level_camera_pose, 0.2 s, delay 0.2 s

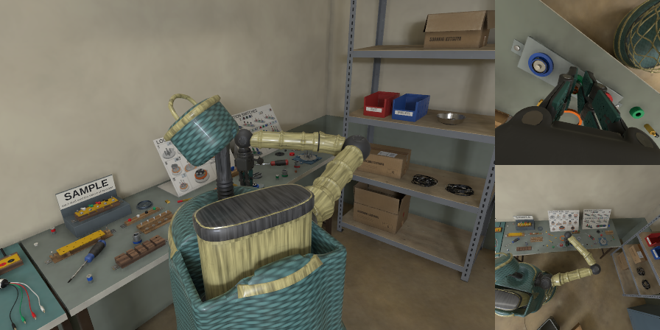R -43 678 1368, 0 100 -1, -45 -1 -89, 12. Base. Camera 735, -2 39 92, 100 6 0
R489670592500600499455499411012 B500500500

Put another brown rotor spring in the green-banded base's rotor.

R490671592500600499455500411009
